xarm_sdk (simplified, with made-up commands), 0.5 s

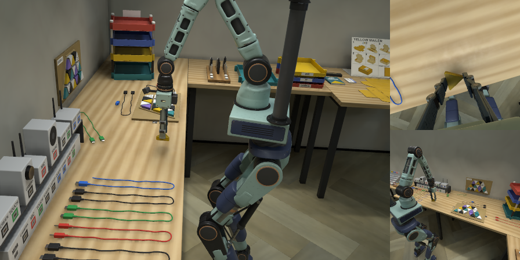R 376 78 94, 0 0 -100, 17 -99 0, 47. Base. Camera -25 1461 788, 17 -89 -43, -97 -22 7
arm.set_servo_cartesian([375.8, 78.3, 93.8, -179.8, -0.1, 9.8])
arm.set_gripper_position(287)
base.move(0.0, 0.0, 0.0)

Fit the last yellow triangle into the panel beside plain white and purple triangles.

arm.set_servo_cartesian([400.0, -47.3, 93.8, -180.2, -0.1, 3.4])
arm.set_gripper_position(258)
